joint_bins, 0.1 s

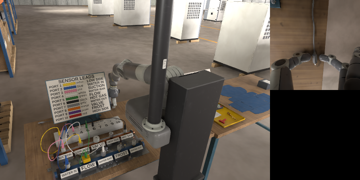R joints -4 97 -32 33 30 63 -33, 799 -43 5, 7 8 -99, 99 -8 7, 25, tips 0 -25 157, 30 124 158, 0 23 160, -30 122 159. Torso joints 983. Base. Camera -537 540 898, 76 -47 -45, -51 -86 3

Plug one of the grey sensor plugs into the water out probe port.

128 128 128 128 128 128 128 27 128 128 128 128 128 128 128 128 128 128 128 128 128 128 128 128
